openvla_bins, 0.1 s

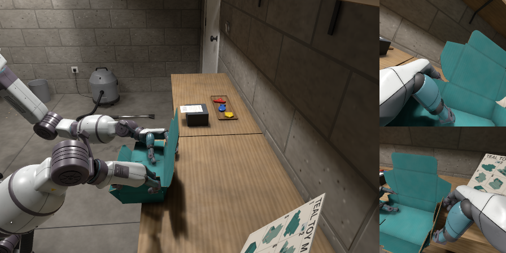R -171 183 818, -3 53 85, 100 -1 4, 79, tips 22 9 154, 30 109 155, 6 108 154. L -95 115 1113, 43 75 -51, -90 42 -14, 58, tips 22 6 153, 29 -64 153, 6 -80 154. Base. Camera 1568, 1 -86 -51

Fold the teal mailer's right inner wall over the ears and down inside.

119 131 132 123 132 120 170 128 128 128 128 128 128 128 128 128 128 128 128 128 128 128 130 139 125 134 129 126 128 128 128 128 128 128 128
